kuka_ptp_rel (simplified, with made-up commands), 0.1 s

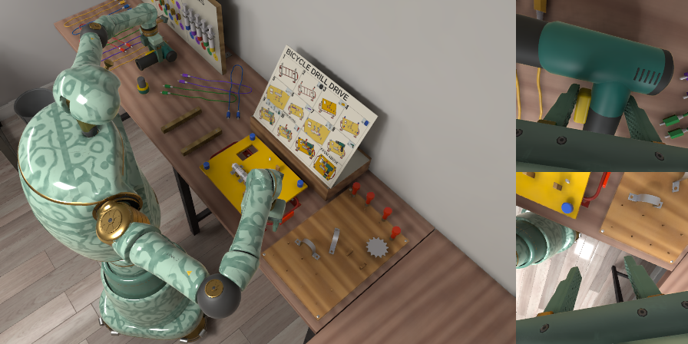R joints 116 65 -103 118 136 -110 37, 406 -298 226, 0 0 -100, 79 -62 0, 60. L joints 74 79 -90 48 126 -85 7, 354 717 49, 0 0 -100, 27 -96 0, 61. Torso joints 363. Base. Camera 161 -829 1349, 22 52 -83, 92 -40 0

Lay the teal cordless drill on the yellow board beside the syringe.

L: PTP_REL {A1 1.56, A2 2.39, A3 0.88, A4 7.23, A5 -1.55, A6 -2.10, A7 6.09}
L: GRIP(50.5)
